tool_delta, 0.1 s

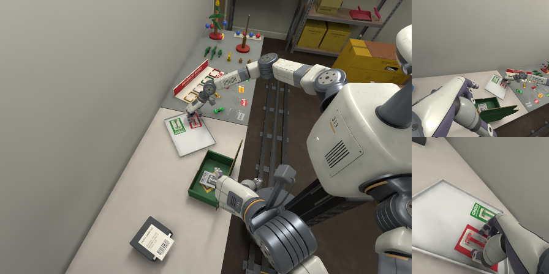R -51 887 764, 5 99 -13, -95 0 -31, 21, tips 15 22 124, 15 72 125, 7 43 67, -10 40 60, -21 39 54. L 93 479 218, 29 69 66, 94 -10 -32, 72, tips 15 12 123, 15 -106 124, 6 -43 74, -10 -40 66, -22 -39 60. Base. Camera 909, 2 81 59, 100 -2 0

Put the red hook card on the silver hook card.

R503500477500500500485t501512498i501489498m500500497r500501497l500500499 L500500500500500500499t500500500i500500500m500500500r500500500l500500500 B500500500
